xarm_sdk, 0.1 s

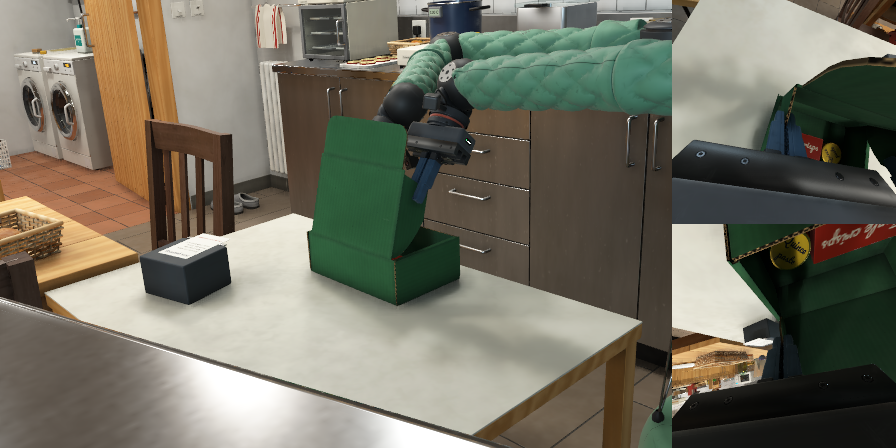R 794 -437 149, 78 4 -63, -4 100 3, 2. L 781 -233 175, 62 11 -78, 21 -98 3, 2. Camera 1503 698 529, -49 -81 -32, -84 54 -8
right.set_servo_cartesian([793.9, -437.3, 149.2, 177.7, 50.9, -179.6])
right.set_gripper_position(18)
left.set_servo_cartesian([781.0, -232.7, 175.2, 177.9, -38.8, 13.5])
left.set_gripper_position(18)

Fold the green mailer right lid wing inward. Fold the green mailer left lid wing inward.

right.set_servo_cartesian([784.9, -439.0, 134.9, 175.6, 59.3, -180.9])
right.set_gripper_position(24)
left.set_servo_cartesian([766.7, -234.7, 162.4, 176.7, -47.7, 14.4])
left.set_gripper_position(24)
